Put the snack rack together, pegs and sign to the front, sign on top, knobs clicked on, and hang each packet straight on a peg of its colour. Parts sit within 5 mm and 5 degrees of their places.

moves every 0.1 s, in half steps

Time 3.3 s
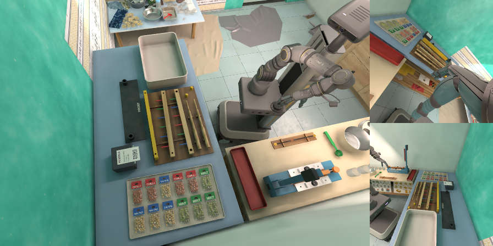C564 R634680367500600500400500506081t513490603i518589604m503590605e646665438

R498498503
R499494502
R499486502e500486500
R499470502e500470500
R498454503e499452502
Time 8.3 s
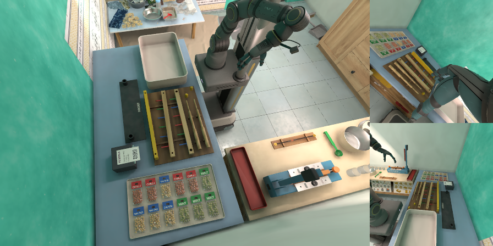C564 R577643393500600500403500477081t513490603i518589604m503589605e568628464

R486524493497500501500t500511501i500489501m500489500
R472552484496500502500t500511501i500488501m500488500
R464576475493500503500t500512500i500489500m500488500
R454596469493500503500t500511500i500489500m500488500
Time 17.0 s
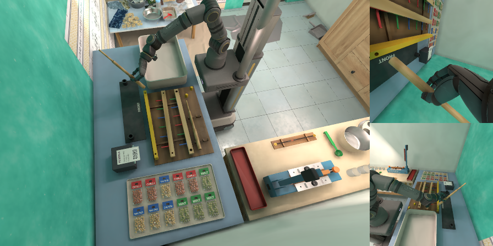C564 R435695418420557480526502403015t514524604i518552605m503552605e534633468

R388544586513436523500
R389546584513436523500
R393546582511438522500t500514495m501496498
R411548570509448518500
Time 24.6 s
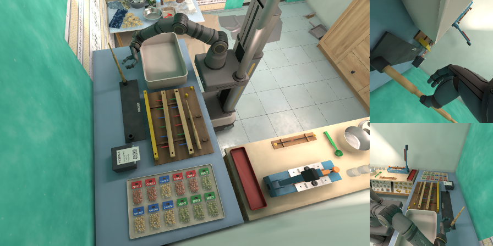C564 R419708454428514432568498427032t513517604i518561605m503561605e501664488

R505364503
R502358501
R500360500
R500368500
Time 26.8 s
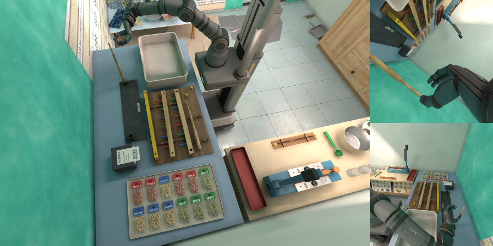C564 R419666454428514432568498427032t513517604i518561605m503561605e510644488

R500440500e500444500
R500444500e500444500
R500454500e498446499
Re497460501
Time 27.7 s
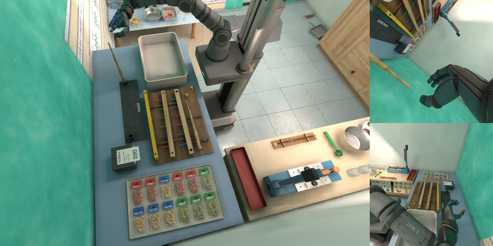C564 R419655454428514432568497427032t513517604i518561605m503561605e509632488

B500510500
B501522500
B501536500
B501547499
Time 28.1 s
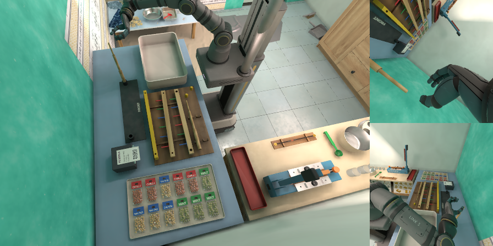C564 R420655447428514432568497427032t513517604i518561605m503561605e511632481

B502556499
B502563499
B502567500
B502569499
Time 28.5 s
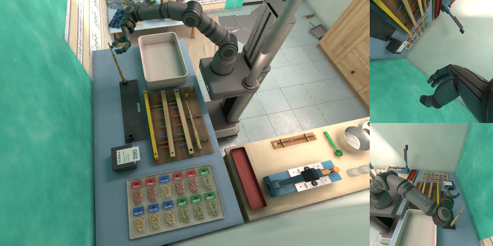C564 R425655423428514432568497427032t513517604i518561605m503561605e516632456

B502568499
B502564499
B502558500
B502549500
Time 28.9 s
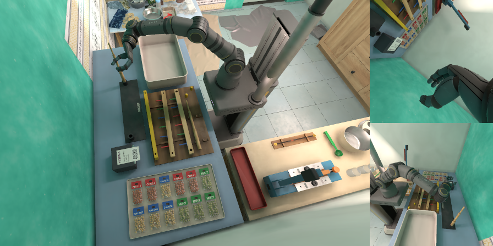C564 R431655397428514432568498427032t513517604i518561605m503561605e521632431

B501539499
B501526499
B500513500
hold
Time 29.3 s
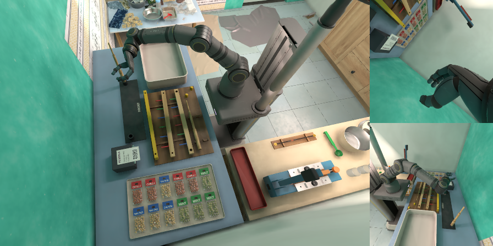C564 R433655385427514433568498427032t513517604i518561605m503561605e523632419

hold
hold
hold
hold
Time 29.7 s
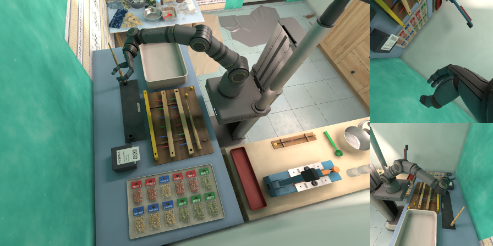C564 R433655385428514432568498427032t513517604i518561605m503561605e524632419

hold
R511508498504496498500i500499500m500499500
R526520494511494498500t500502500
R551540486521486495500t500507499i500496499m500498499
R572558479529480493500t500501500i500499500m501500500
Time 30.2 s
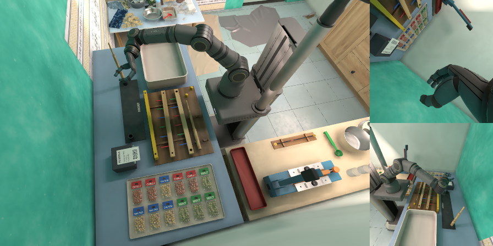C564 R436658385430518431570500428028t513519604i518560605m503560605e525630418

R591572473537474491500t500505500i500496500m500498500
R602580470541472489500t500498501i500501501m500500501
R606584468544470489500
R606586468544470489500
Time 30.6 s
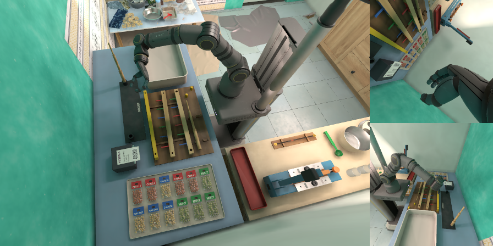C564 R452671380441536428580510440026t513520604i518559606m503560605e531624413

R606586468544468489500t500498500i500501500
R606586468544468489500
R607586467544468489500
R607586467546470490500
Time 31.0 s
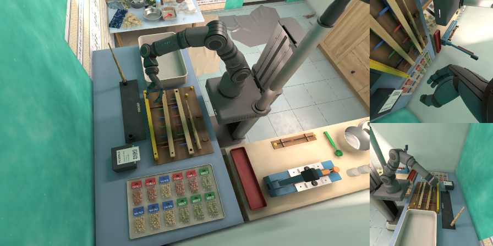C564 R470685375456556430589518458029t513518604i518560606m503560605e537619408

R607586467546470490500
R607586467546470490500
R606586465544470489500
R606586465544470489500
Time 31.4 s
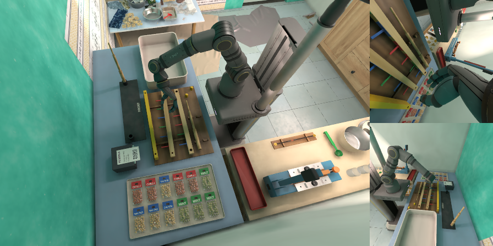C564 R488700370470574440595521478029t513518604i518560606m503560605e543617404

R606586465544470489500
R607588464544470489500
R607588464544470489500
R607588464544470489500
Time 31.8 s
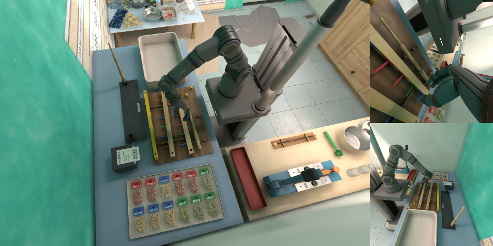C564 R505715364484588456598518499029t513518604i518560606m503560605e545617397

R603584466543470490500
R597580467540472491500
R578564474532478493500
R557546481523486494500
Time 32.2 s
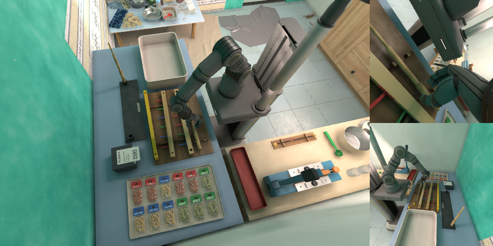C564 R522728359494597475598511518029t513518604i518560606m503560605e545621387

R531526490514492497500
R515512496
hold
R502500501
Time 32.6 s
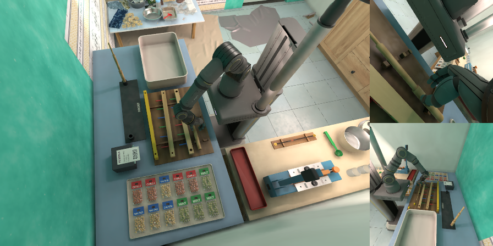C564 R526732358495598481597509522029t513518604i518560606m503560605e546623384

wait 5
R499498502
hold
hold
R498510499
R496522495
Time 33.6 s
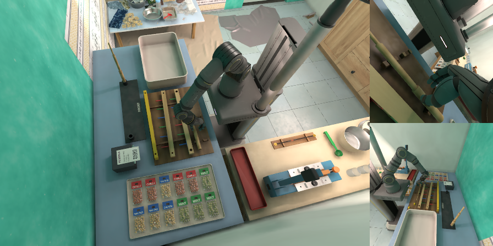C564 R526732358495598481597509522029t513518604i518560606m503560605e546623384

R496534492
R494538491
R496534492
R498526496
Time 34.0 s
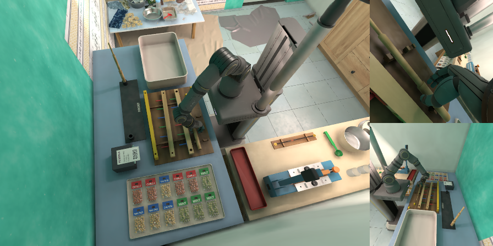C564 R525738356496598481597509522029t513518604i518560606m503560605e543627381

R498514499
hold
hold
R499500502t500503500i500496500m500497500
Rt500505500i500494500m500495500
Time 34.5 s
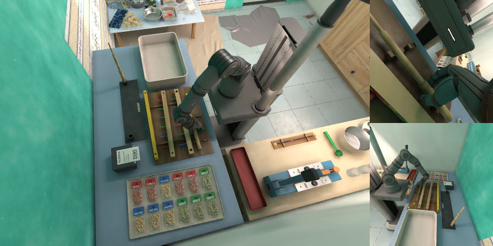C564 R525739356495598481597509522028t513519604i518559606m503559605e542628380

Rt500505500i500494500m500494500
Rt500504500i500494500m500494500
Rt500504500i500494500m500494500
Rt500499500i500498500m500494500
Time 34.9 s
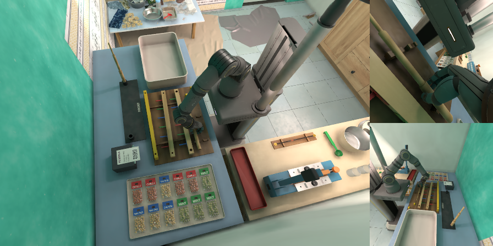C564 R525740356495598481597509522017t513523605i518552606m503553606e542628380

Rt500505499i500496499m500499499
Rt501512497i499493497m500498498
Rt502517495i499491496m500497497
Rm500496498
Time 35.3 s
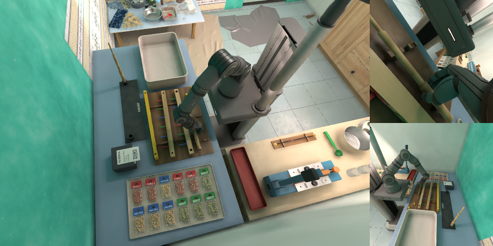C564 R525740356495598481597509522015t513524604i518551605m503552605e542628380

Ri500490496m501494498
Rt501515496i500489497
hold
hold
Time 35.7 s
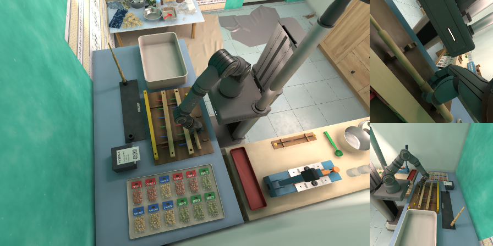C564 R525740356495598481597509522015t513524604i519551606m504552605e542628380

hold
R499486502
R499472502
R497448501501502498500
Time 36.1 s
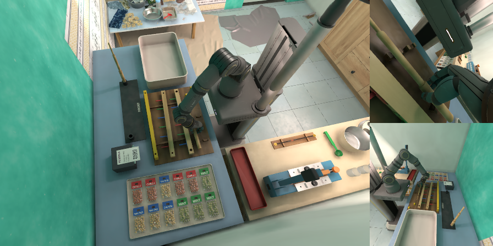C564 R525737356495598481597509522015t513524605i519551606m504552605e543627381

R493432500502508494500
R483428500503522485500
R470434501502536475500
R458446501504550466500
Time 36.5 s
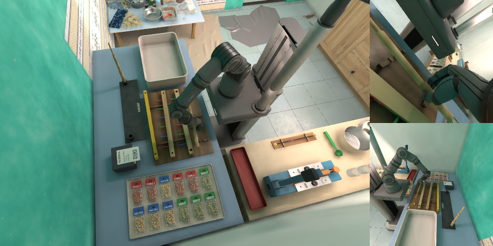C564 R522726356501599483600500510015t513524605i519551606m504552605e544623384

R453454502505560460500
R451458501506564458500
R450458500508566457500
R448458501506564458500
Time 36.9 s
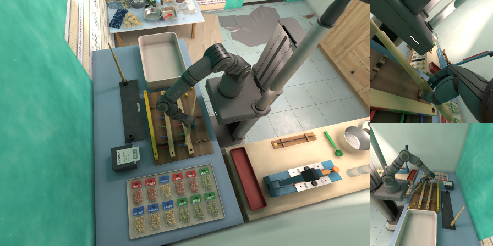C564 R515719356518597484594478475015t513524605i519551606m504552605e537627386

R448460501505564457500
R450460502505564457500
R450460502505566457500
R450462502506566458500
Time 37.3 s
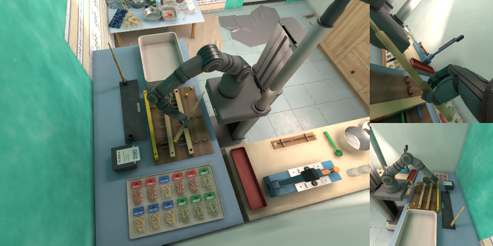C564 R508713356533592478572460443015t513524605i519551606m504552605e531631390

R447462503506566458500t502516495m500495498
R446466502505564457500
R441468501505564457500
R438472499505564457500
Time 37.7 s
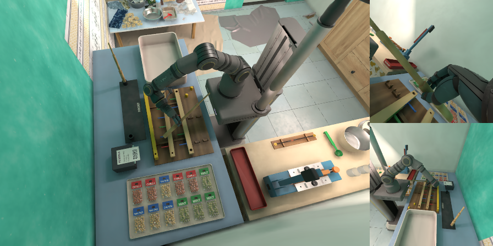C564 R499707355544583467536449422015t513524605i519551606m504552605e527633394

R436476498506564456500
R432480497506564456500
R427482497506564456500
R424486494504564455500
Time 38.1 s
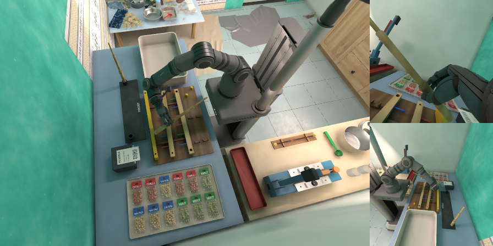C564 R488703354549573453494449414015t513524605i519551606m504552605e525634397

R420490494504564455500
R416494491504564455500
R412498491504562455500
R410500490504562455500
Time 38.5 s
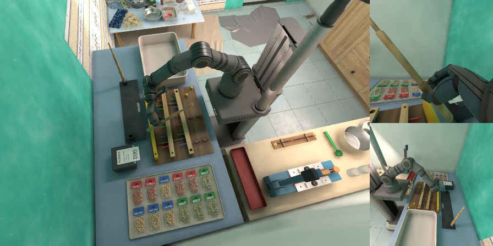C564 R475702352548562438453459422015t513524605i519551606m504552605e523636399

R407504488504562455500
R404506485504564455500
R402508484504564455500
R399510485504564455500
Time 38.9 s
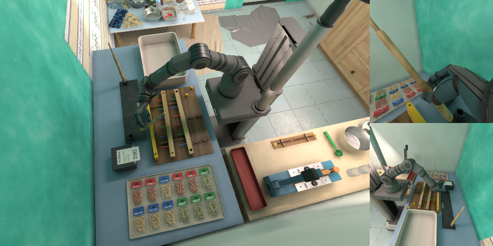C564 R459703349538553424420477444015t513524605i519551606m504552605e522638399

R399510485504564455500
R400510483503564453500t503516495
R400510483503564453500
R401510481504564455500
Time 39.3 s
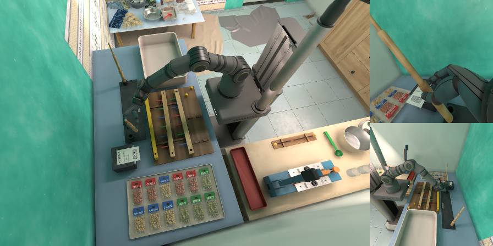C564 R442704346523546414403502475015t514524605i519551606m504552605e521640397

R404510481503562456500
R418516485503552463500
R436524488503542471500
R460528492502526482500
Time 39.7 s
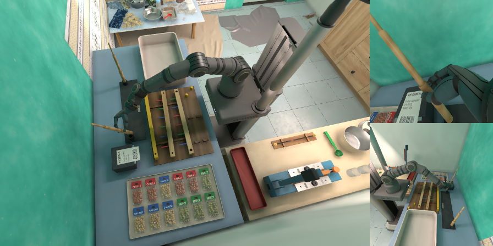C564 R429707344508544411403522503015t514524604i519551606m504552605e520644394

R479528495
R494520498
hold
hold
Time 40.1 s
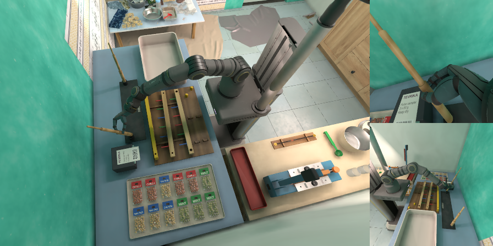C564 R427711343505544411403524506015t514524604i519551606m504552605e519647393

hold
hold
R500504500
R499506502502500501500
R497510501
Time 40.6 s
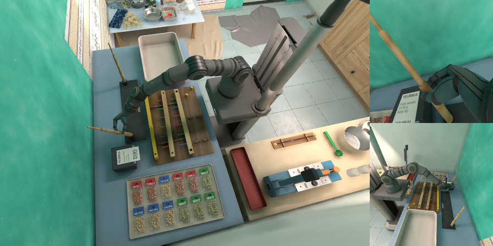C564 R427712343505545411403524506015t514524604i519551606m504552605e519648393

R495510497501502503500
R495510494
R493506493
R495504497498500503500
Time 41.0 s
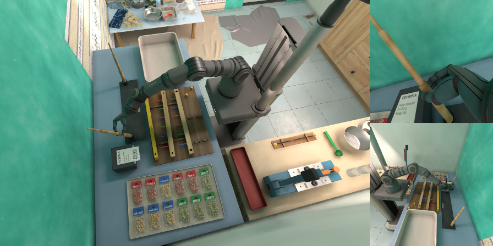C564 R426713342504545411403523507015t514524604i519551606m504552605e518649392

R499502502495500504500
R503500507493500507500
R506500509493500507500
R505500506494500505500
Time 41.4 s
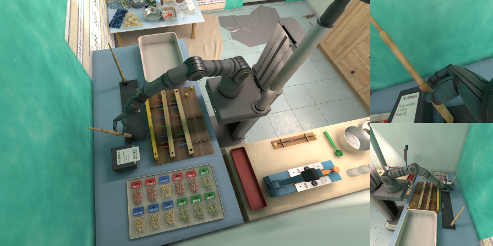C564 R427713342503542409402520506015t514524605i519551606m504552605e518650393

R504500505495500504500
R502500504
hold
hold
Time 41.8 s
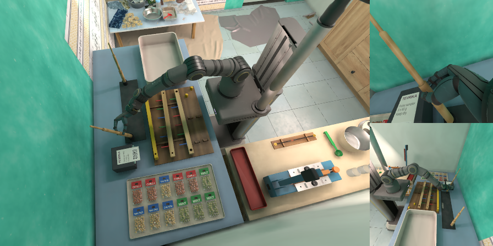C564 R427713343502540409402519506015t514524605i519551606m504552605e517650394

hold
R502498501499500502500
R502498504496500502500t501516495m500496499
R505498506491500506500
R508500510489498509500
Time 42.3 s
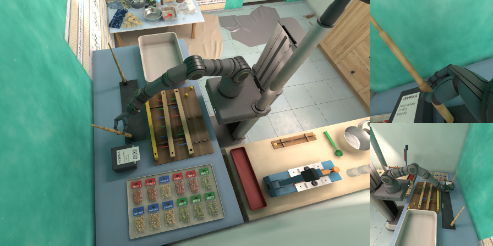C564 R427713343502538408402517506015t514524604i519551606m504552606e517649394

R511500512484498513500
R512500515483500515500
R513500516483500515500
R515500517482500516500
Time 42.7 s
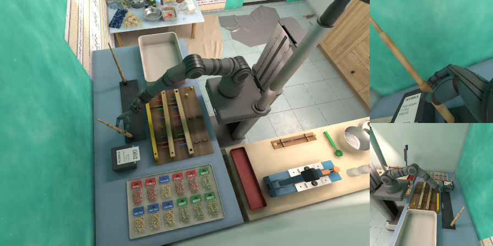C564 R429713345499530404401510504015t514524604i519551606m504552606e516650396

R515500520482500516500
R515502520480500518500
R516508518482500516500
R515514517483500515500
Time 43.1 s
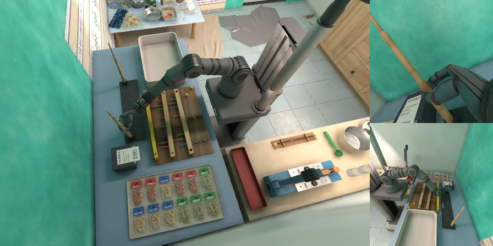C564 R432714348497520402400501503015t514524604i519551606m504552606e515652399

R511524512
R506530509494500505500
R501530506
R501522503499500502500t501512497i499492497m500497499
